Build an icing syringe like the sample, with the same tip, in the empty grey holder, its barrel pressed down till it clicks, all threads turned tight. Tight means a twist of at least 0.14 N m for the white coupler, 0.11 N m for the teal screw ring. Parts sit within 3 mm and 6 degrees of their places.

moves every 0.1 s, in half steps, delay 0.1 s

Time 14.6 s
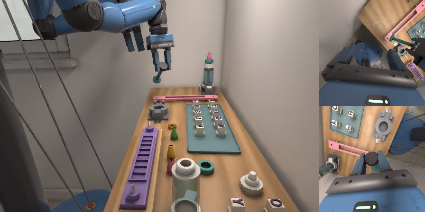C521 R500541449510597479410500456036e449489395 L472526486519598500552490415094e388496467

R497496489482468490500
R497496489485468489500
R499496491485468487500
R499496491485468487500
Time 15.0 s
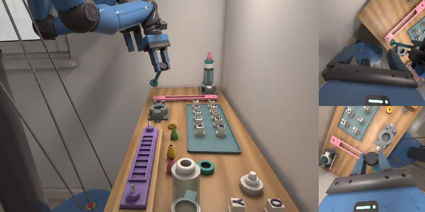C521 R500541446525593471424500435036e445491394 L472526486519598500552490415094e388496467

R499496491485468487500
R499494491488468486500
R499494491488468484500
R499496491489468482500
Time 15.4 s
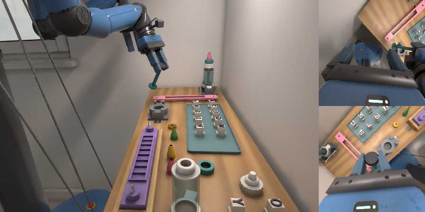C521 R500540445542586470442500418036e440493389 L472526486519598500552490415094e388496467

R498496493491468482500
R498496493491468482500
R497494495494470481500
R497494495494470479500
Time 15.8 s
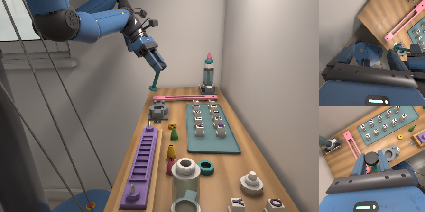C521 R499539443560577477464500407036e435495381 L472525486519598500552490415094e388496467

R497496495494468479500
R497496495496468480500
R496494494498470480500
R493494496498470480500
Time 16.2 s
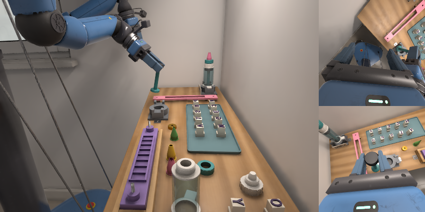C521 R499538442575566490487500401036e431496370 L472525486519598500552490415094e388496467

R492494498499468479500
R490494497499466483500
R487496494502466488500
R482498492502464492500
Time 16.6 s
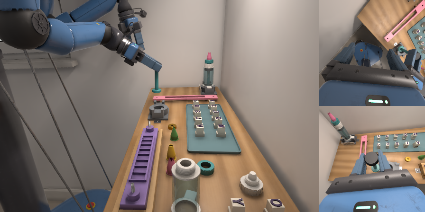C521 R497536441583555510512499401036e428495357 L472526486519598500552490415094e388496467

R476498490501462498500
R474498489500462500500
R470500490500462500500
R464500495500462500500
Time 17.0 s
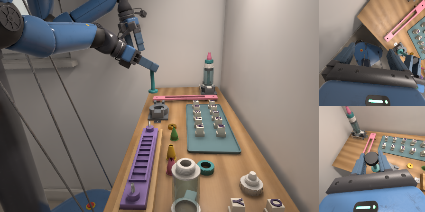C521 R491536439578553533540500408036e423492342 L472525486519598500552490415094e388496467

R461502496500464500500
R458504501500464500500
R453504508502462501500
R450506518502462501500
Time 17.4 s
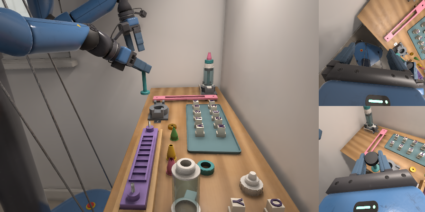C521 R482537439565553554564499423036e418488332 L472525486519598500552490415094e388496467

R450508526500464500500
R455510529500470500500
R464510526500478500500
R480506517
